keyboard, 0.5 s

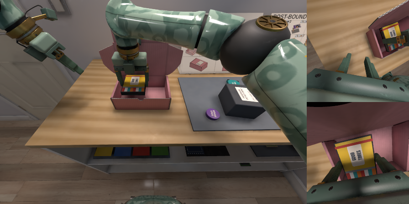R -80 270 344, -1 100 5, 100 1 0, 93. L -285 202 339, 31 93 21, 81 -14 -57, 40. Base. Head 0 49. Camera 1208, 0 75 66, 100 0 0

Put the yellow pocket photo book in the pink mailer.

R> f59 x10
